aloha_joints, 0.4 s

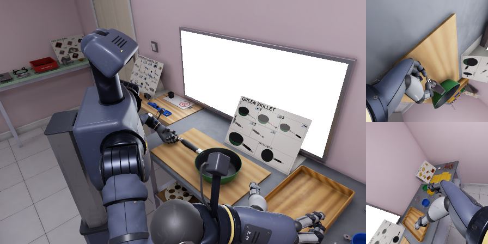R joints -2 57 71 123 85 -94 81, 371 -467 570, 64 67 -38, 68 -72 -12, 96, tips 15 -12 123, 21 106 124, 4 106 125, -13 107 122, -28 104 102. L joints -28 32 39 70 104 -76 56, 303 503 66, 63 -78 4, -25 -15 96, 8, tips 18 -30 106, 18 -63 107, 7 -43 74, -10 -40 66, -22 -39 59. Torso joints 816. Camera 157 -747 949, 12 84 -53, 98 -19 -7
[-0.489, 0.557, 0.686, 1.218, 1.810, -1.332, 0.973, 0.09, 0.018, -0.030, 0.106, 0.018, -0.063, 0.107, 0.007, -0.043, 0.074, -0.010, -0.040, 0.066, -0.022, -0.039, 0.059, -0.042, 0.988, 1.241, 2.151, 1.491, -1.642, 1.418, 1.00, 0.015, -0.012, 0.123, 0.021, 0.106, 0.124, 0.004, 0.106, 0.125, -0.013, 0.107, 0.122, -0.028, 0.104, 0.102, 0.816]

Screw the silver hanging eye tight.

[-0.596, 0.758, 0.542, 1.395, 1.727, -1.355, 2.080, 0.09, 0.018, -0.030, 0.106, 0.017, -0.064, 0.107, 0.006, -0.044, 0.074, -0.010, -0.040, 0.066, -0.021, -0.040, 0.059, -0.042, 0.989, 1.238, 2.150, 1.490, -1.640, 1.418, 1.00, 0.015, -0.012, 0.123, 0.021, 0.106, 0.124, 0.004, 0.106, 0.125, -0.013, 0.107, 0.122, -0.028, 0.104, 0.102, 0.816]
